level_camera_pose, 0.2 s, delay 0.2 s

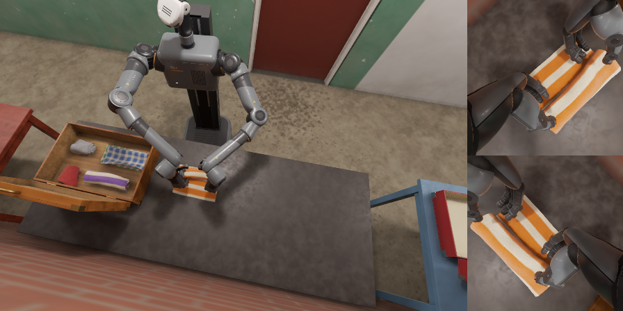R -238 1166 370, 11 78 61, 10 60 -79, 39, tips 17 19 123, 26 74 125, 6 75 124, -15 75 121. L -88 1165 352, 6 78 62, 33 -60 72, 40, tips 17 -18 123, 26 -75 125, 6 -75 125, -15 -74 121. Base. Camera 1999, 2 92 39, 100 -3 0
R441792343511578561510560421039t500500500i500500500m500500500r500500500 L478791338506578562533440572040t500500500i500500500m500500500r500500500 B500500500

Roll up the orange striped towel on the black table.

R441788345506590542508542410039i500501500m500501500r500501500 L479788340506590543537458583040i500500499m500500499
